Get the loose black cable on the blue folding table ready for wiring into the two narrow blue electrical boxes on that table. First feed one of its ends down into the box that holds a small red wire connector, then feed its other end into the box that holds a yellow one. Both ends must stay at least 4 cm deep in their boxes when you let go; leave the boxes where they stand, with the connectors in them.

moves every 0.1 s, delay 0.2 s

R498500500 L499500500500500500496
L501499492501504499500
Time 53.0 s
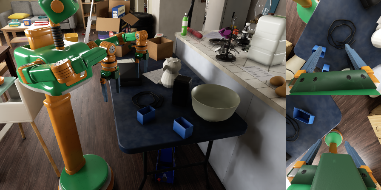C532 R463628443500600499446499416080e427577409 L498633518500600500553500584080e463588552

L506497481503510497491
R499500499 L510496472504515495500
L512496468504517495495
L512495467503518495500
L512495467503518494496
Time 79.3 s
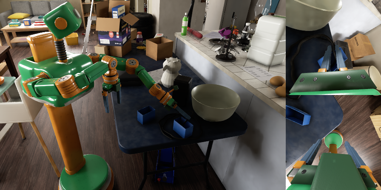C532 R463644443500600499446499416080e427593410 L564666455578553467501446416026e483615507

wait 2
L487493504
L478486508499499500500
L475483510498497502500
L478487508498495505500
L482492505497492509500
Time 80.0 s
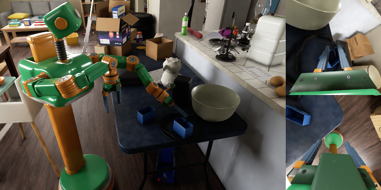C532 R463644443500600499446499416080e427593410 L557662457578554468503445417026e483612516

L485495504495488513500
Re501501501 L486496504495487514500e501487495
L485496504495487514500
L485496504495487514500
L486496503494487514500
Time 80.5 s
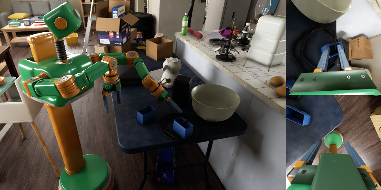C532 R463644443500600499446499416080e427593410 L549659460570568478534442426026e483606516

L486497503494487514500
L485498503495488513503
L484500503495487513500
L484502503495487514500
L484504503494487514500
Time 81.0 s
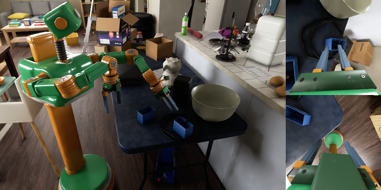C532 R463644443500600499446499416080e427593410 L542659462556582485563447444029e483603515

L485506503494487514500
L485507502495487513500
L486508502495488513500
L486508502494488514500
L486508502494487514500
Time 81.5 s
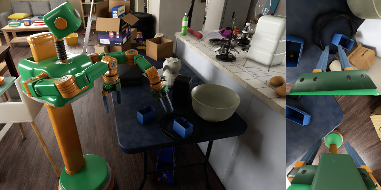C532 R463644443500600499446499416080e427593410 L535662463539591486584458464029e483604513

L487508501495487514500
L487508501495487514500
L486509501494487513500
L486508501494487513500
L487508501495487513500
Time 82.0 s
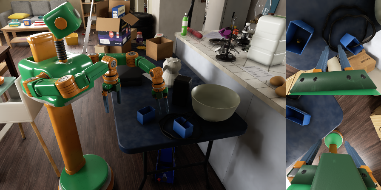C532 R463644443500600499446499416080e427593410 L529667463519597482597479489029e483606512

L488507501495488513500
L491504501497493508500
L496501500
hold
L498500500500500500500
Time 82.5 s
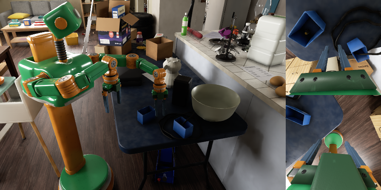C532 R463644443500600499446499416080e427593410 L525670464506597478600496506029e483609512

L498501501500500500488
L497511502501499500500
L496522504502498500500
L495527505502497500500
L495525504502497500500
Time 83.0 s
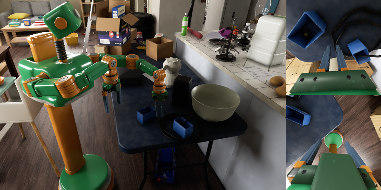C532 R463644443500600499446499416080e427593410 L524676465506598479600496508017e483611512

L496520503
L497516501
L498513501
L499512501e499503495
L499507500
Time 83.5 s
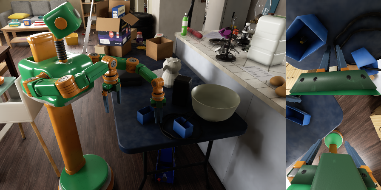C532 R463644443500600499446499416080e427593410 L524686466506598481599496510017e483616511

hold
hold
L498501499500500500483
hold
hold
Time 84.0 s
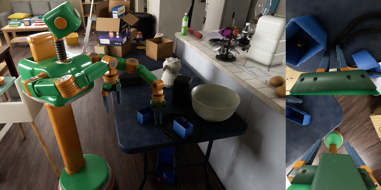C532 R463644443500600499446499416080e427593410 L524687466506598481599496510017e483615510

hold
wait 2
L499497500502501499500
L500492500505502498500
L500484500508503497500
L501476502511504495500
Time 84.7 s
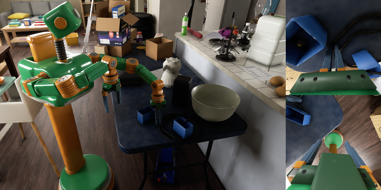C532 R463644443500600499446499416080e427593410 L524686466507598482599495509008e483615510

L502471503513506494500
L503469503515508494500
L504471503515511495500
L505475504514513496500
L506479505513514497500
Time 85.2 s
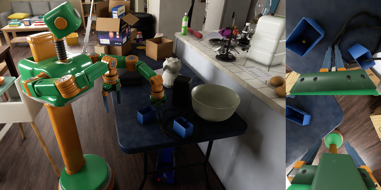C532 R463644443500600499446499416080e427593410 L526672467516599505599485494008e483607502

L506481506512515498500
L506482506511516498500
L506482506511516497500
L504481505511516496500
L502479504510517496500
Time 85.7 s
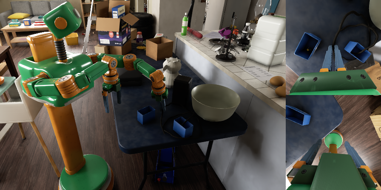C532 R463644443500600499446499416080e427593410 L530662469522596519593485468007e481603495

L495475502508517497500
L488470500506517498500e500481512
L480465498504517499500e498475515
L475463497502517501500
L475465500501516502500
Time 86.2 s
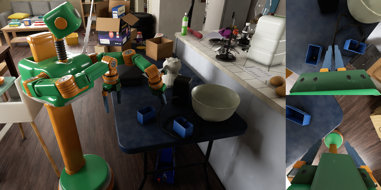C532 R463644443500600499446499416080e427593410 L528649470535591525578487439007e481593500

L478470507501516503500
L485479517502516503500
L491488526502516503500
L496495531501514502500
L499499530501512501500
